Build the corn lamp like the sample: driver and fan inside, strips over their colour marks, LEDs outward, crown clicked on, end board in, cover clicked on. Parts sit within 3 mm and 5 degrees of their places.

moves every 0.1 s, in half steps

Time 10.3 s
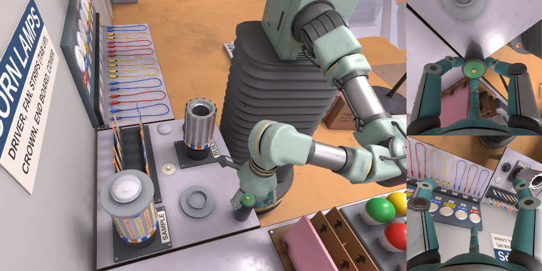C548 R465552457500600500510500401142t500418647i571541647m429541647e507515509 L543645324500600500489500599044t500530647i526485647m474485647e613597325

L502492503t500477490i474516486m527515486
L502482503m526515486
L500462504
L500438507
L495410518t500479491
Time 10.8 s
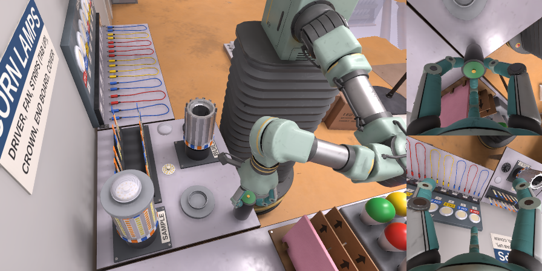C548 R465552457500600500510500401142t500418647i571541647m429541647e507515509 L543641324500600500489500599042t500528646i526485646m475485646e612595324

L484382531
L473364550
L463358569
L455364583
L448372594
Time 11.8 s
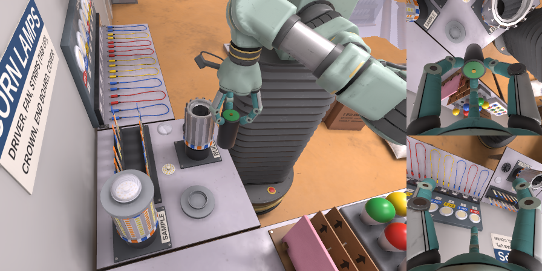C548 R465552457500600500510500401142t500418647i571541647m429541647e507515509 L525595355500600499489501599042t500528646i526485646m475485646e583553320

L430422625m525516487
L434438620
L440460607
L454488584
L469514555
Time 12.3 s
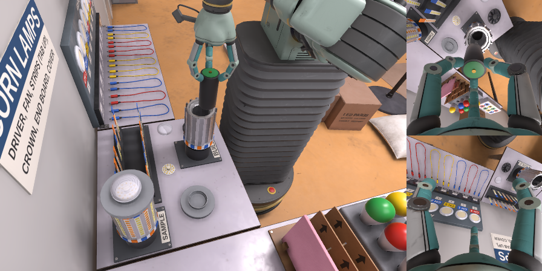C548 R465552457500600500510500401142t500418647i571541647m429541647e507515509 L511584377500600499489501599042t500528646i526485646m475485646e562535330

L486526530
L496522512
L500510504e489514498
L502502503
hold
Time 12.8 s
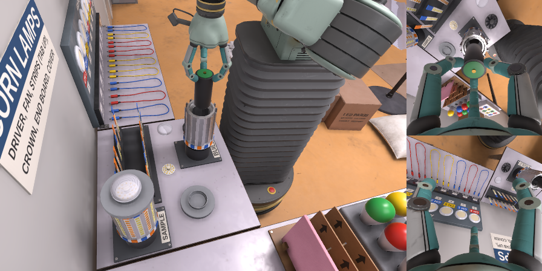C548 R465552456500600500510500401142t500418647i571541647m429541647e507515509 L509588381500600500489500599042t500528646i526485646m475485646e558536331

L502498503m524517486
hold
hold
hold
L502498503
L500500504
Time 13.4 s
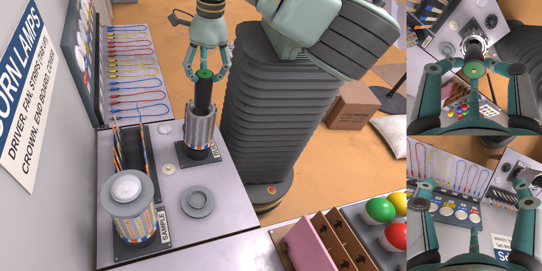C548 R465552457500600500510500401142t500418647i571541647m429541647e507515509 L509588381500600500489500599042t500528646i526485646m475485646e558536331

L500504504
L500510504
L502526503
L502544503
L503564501e493518497
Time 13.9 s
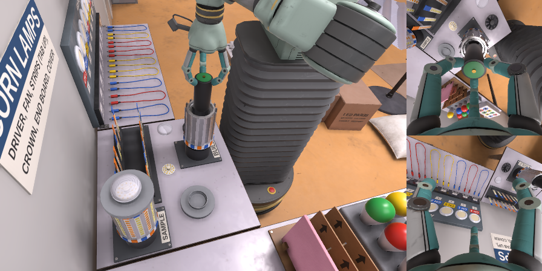C548 R465552457500600500510500401142t500418647i571541647m429541647e507515509 L509593381500600500489500599042t500528646i526485646m475485646e557538330

L501578502e492516498
L502586503e491508501
L502584503e488506503
L504570502e489508502
L504554502e489504505
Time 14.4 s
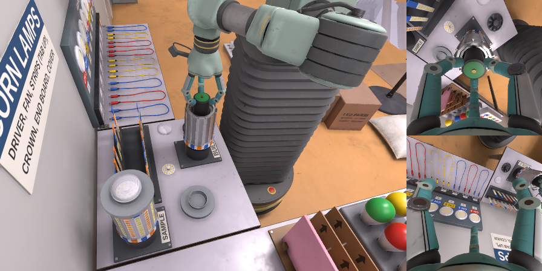C548 R465552457500600500510500401142t500418647i571541647m429541647e507515509 L509610381500600500489500599042t500528646i526485646m475485646e556540330

L504534502e492498505
L502518503e493492507
Le494492506
hold
L501496502
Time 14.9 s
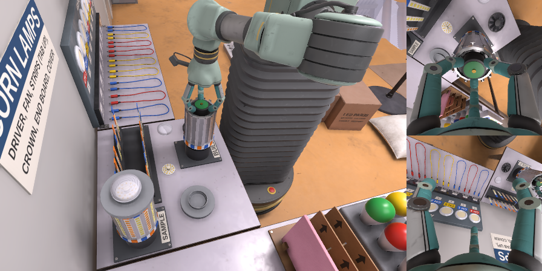C548 R465552457500600500510500401142t500418647i571541647m429541647e507515509 L509615381500600500489500599042t500528646i526485646m475485646e555540331

hold
L503496501
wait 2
Lt500484494i480513491m519513491
L502494503t500494498i493505498m507505498
Lt500501500i501500500m499500500
L502492503t500502500i502499500m498499500
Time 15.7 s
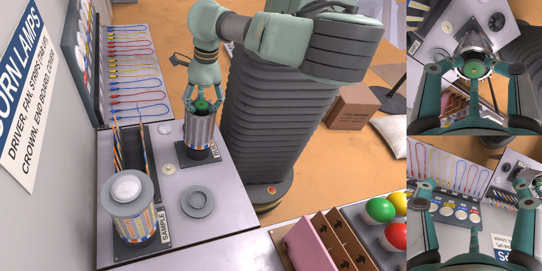C548 R465552457500600500510500401142t500418647i571541647m429541647e507515509 L509615381500600500489500599045t500530647i526485647m474485647e555540331

L502488503t500503500i503498500m497498500
L501482502t500504500i503498500m497498500
L501472502t500504500m497498500
L501464502t500503500i502499500
L502462503m498499500
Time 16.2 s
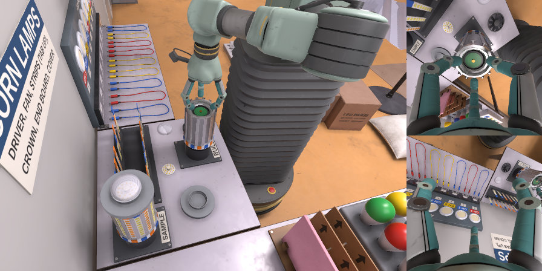C548 R465552457500600500510500401142t500418647i571541647m429541647e507515509 L509611381500600500489500599054t500535647i530483647m470483646e556538331

L504468502t500501500
L504480502
L501488502
hold
hold
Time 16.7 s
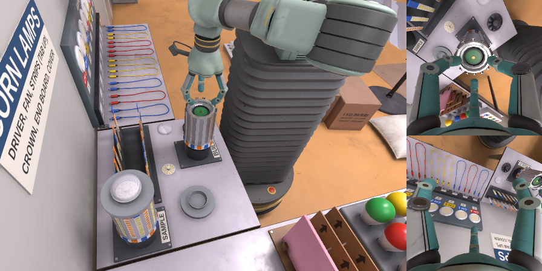C548 R465552457500600500510500401142t500418647i571541647m429541647e507515509 L509607381500600500489500599056t500536647i531482647m469482646e557536331

hold
hold
L504490502t500495500i496503500m507504500
L504478502m509505500
L504456502t500495500i496503500m504502500
L502436503t500495500i495502500m504503500
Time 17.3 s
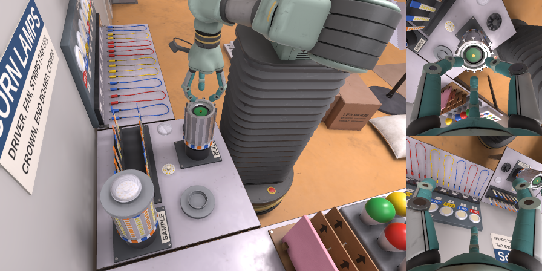C548 R465552457500600500510500401142t500418647i571541647m429541647e507515509 L509604381500600500489500599044t500531647i527485647m475486647e558535332

L502416503t500495500i495502500e510466512
L502408503t500495499i493504498m508505498e511464514
L502416503t500498500i498501500m501501500e509468514
L501432502
L501454502
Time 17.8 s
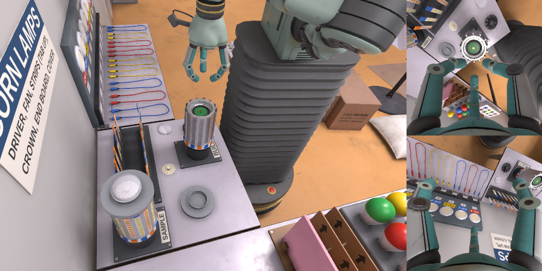C548 R465552457500600500510500401142t500418647i571541647m429541647e507515509 L509588381500600500489500599035t500526647i522487646m478488646e561528334

L501472502
hold
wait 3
L504496502
L507496500500498500500
L511494498502494499500
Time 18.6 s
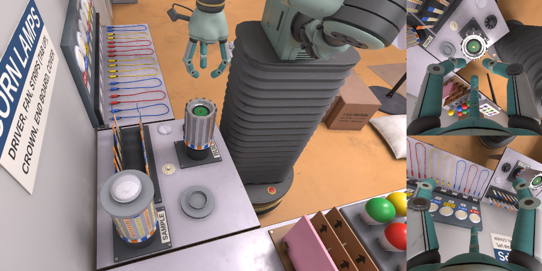C548 R465552457500600500510500401142t500418647i571541647m429541647e507515509 L509586381500600500489500599036t500526647i522487647m477487646e562526334

L514494496504490500500
L519492493506486498500
L524490489506484498500e519522481
L530490488508480497500e524528478
L535488487511478498500e531534474
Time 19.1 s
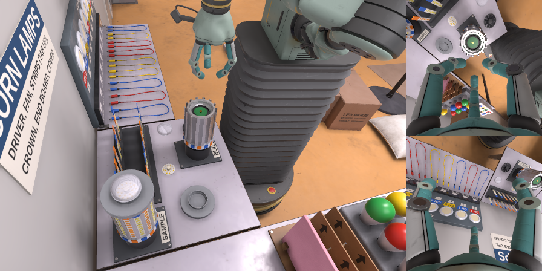C548 R465552457500600500510500401142t500418647i571541647m429541647e507515509 L513585379501600504480496598036t500526647i522487647m477487646e566529331

L540488484512474497500e537538472
L544488484515472498500e542544469
L549488483516468495500e546548468
L554490485517466494500e551552468
L559492484519464493500e552560470
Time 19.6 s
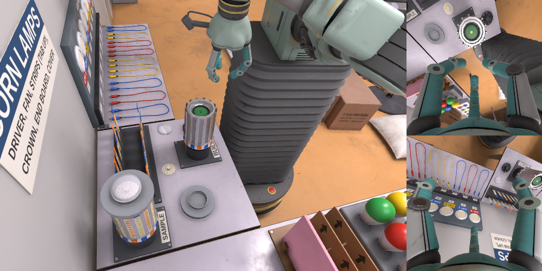C548 R465552457500600500510500401142t500418647i571541647m429541647e507515509 L521583376501599515460487591036t500526647i522487647m477487646e575538325

L563492484521462492500e556568469
L569494485524460489500e556578472
L571498486526458488500
L573502489527458487500
L569506489529460489500
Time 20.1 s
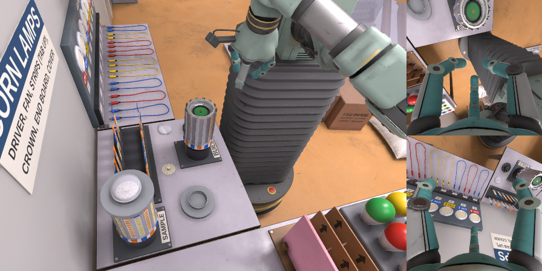C548 R465552457500600500510500401142t500418647i571541647m429541647e507515509 L535582373501595532435476573036t500526647i522487647m477487646e588555319

L558512491529466489500
L537518495526474493500
Re500502493 L515522498522486498500e521574499
Re500502493 L497526502517494501500e504562500
L484526505515500505500e489556502
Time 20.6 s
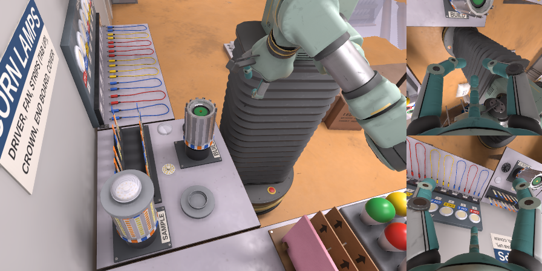C548 R465552457500600500510500401142t500418647i571541647m429541647e507515509 L542586372498588548423468555036t500526647i522487647m477487646e595573318

L479526508515502505500e485554502
L475526513516504506500e477552505
L474524519516508506500e474552504
L469524526514510508500e464548506
L467522530511512507500e455544507
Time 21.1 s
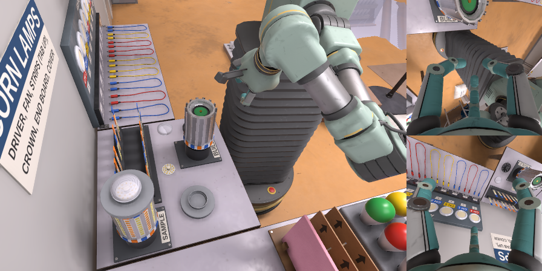C548 R465552457500600500510500401142t500418647i571541647m429541647e507515509 L536592374496582558426459554036t500526647i522487647m477487646e591584319

L464520537511514507500e449540509
L462518541510516508500e443536510
L461514546509518506500e432528512
L458510550505520508500e428524513
L459508555505522508500e423516516
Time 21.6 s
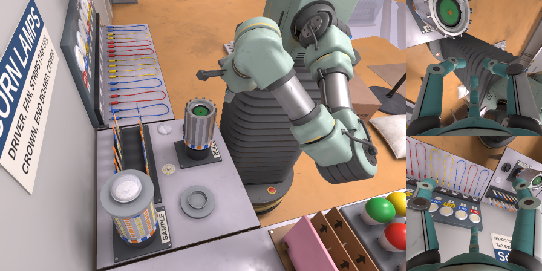C548 R465552457500600500510500401142t500418647i571541647m429541647e507515509 L528596382500578563435452559036t500526647i522487647m477487646e579591321

L458504557501524509500e421510517
L460502561498524508500e417500519
L461498562496524509500e414490521
L463498561494524509500e417482522
L465494560491526508500e419474521
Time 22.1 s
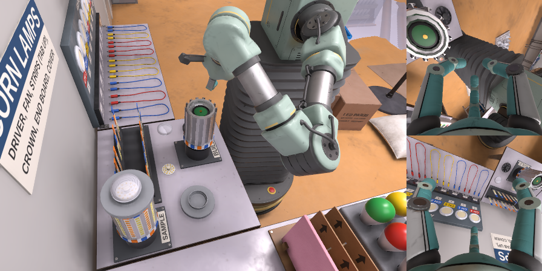C548 R465552457500600500510500401142t500418647i571541647m429541647e507515509 L519597394506578562449449569036t500526647i522487647m477487646e562591325

L468492558489526509500e419464525
L472492556485524510500e423454525
L475492554483522511500e429450526
L477492550480522510500e433446526
L478490544480520510500e439442527
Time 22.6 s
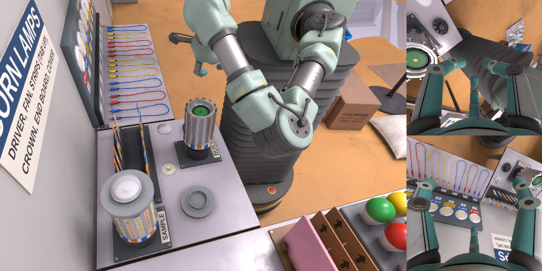C548 R465552457500600500510500401142t500418647i571541647m429541647e507515509 L513596405511585552465454582036t500526647i522487647m477487646e547582330

L480490539478520509500e441432530
L481490533478516509500e449430528
L482490528476516511500e458430527
L483490522476514511500e462432529
L484490520475512509500e466430529
